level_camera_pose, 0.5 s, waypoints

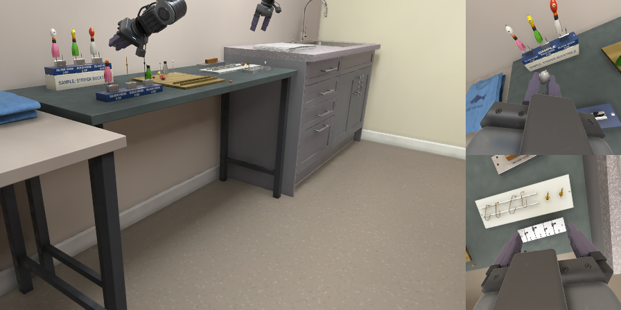R 140 57 2113, -27 94 21, 61 0 80, 94. L -408 105 1358, -78 42 47, 63 52 58, 18. Base. Camera 1099, 1 35 94, 100 -3 0
R535514778473594521561500580094 L398526589422542547563552558018 B500500500

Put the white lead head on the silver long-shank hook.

R535514778473594520561500580094 L399525572420532551559523577000
